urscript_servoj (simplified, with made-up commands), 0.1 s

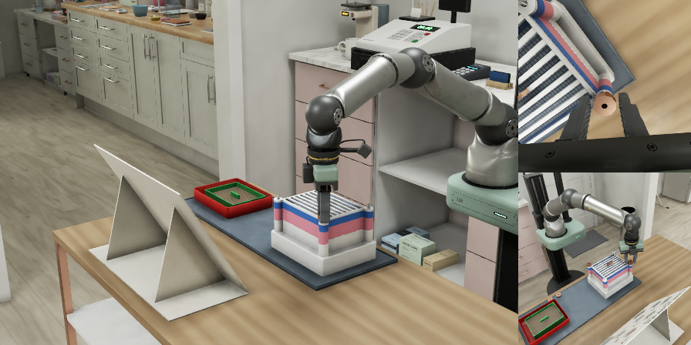R joints 3 54 27 51 -22 79 -131, 715 98 153, 0 1 -100, 52 85 0, 33. Torso joints 468. Base. Camera 1654 1273 771, -52 -79 -33, -83 56 -2
servoj([0.0547, 0.9485, 0.4710, 0.8907, -0.3799, 1.3742, -2.2808])
rq_move(178)
set_torso([0.468])
set_base([0.000, 0.000, 0.0000])

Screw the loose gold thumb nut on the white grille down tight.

servoj([0.0853, 0.9641, 0.5523, 0.8904, -0.4495, 1.3878, -2.7225])
